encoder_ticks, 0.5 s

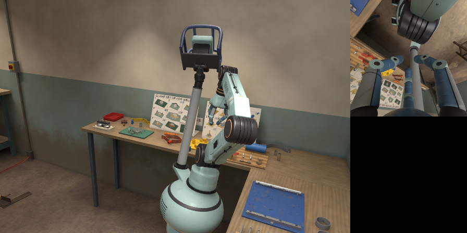R joints -80 -55 122 0 105 -82, 3 53 1246, -14 14 -98, -93 31 18, 28, tips 0 -22 147, 19 11 147, -19 11 147. Torso joints 239. Base. Camera -530 -1073 1685, 26 91 -32, 96 -27 3
1142,1423,3434,2050,3241,1116,28,0,-22,147,19,11,147,-19,11,147,239,0,0,2048

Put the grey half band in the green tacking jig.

1406,1427,3432,2038,3241,1176,27,0,-22,147,19,11,147,-19,11,147,238,0,0,2048
